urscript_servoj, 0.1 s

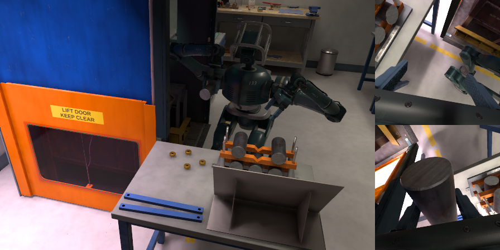R joints 136 34 -91 109 114 -95 -104, 380 -101 979, 36 0 -93, 0 100 0, 61. L joints 74 72 -32 129 116 -94 -1, 333 218 905, 23 -47 -85, -90 -44 0, 110. Torso joints 140. Base. Camera 1792 449 1621, -78 -38 -49, -45 90 3
servoj([2.3809, 0.5942, -1.5878, 1.9104, 1.9958, -1.6606, -1.8075]) # right
rq_move(113) # right
servoj([1.2943, 1.2578, -0.5645, 2.2484, 2.0314, -1.6356, -0.0200]) # left
rq_move(0) # left
set_torso([0.140])
set_base([0.000, 0.000, 0.0000])

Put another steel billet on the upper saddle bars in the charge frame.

servoj([2.3979, 0.5919, -1.5744, 1.9017, 2.0048, -1.6739, -1.8077]) # right
rq_move(136) # right
servoj([1.2919, 1.2641, -0.5611, 2.2546, 2.0349, -1.6313, -0.0204]) # left
set_torso([0.141])
set_base([0.017, 0.028, 0.1168])
